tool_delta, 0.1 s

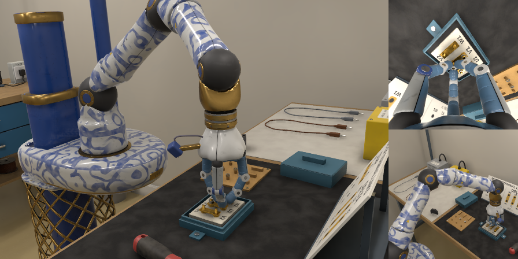R 39 352 648, 0 100 -1, 27 1 96, 7, tips 0 -10 146, 10 6 146, -10 7 146. Base. Camera 402, -2 31 95, 100 5 0

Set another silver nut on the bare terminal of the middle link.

R500500503500500500493t500503499i496498498m504498498 B500500500
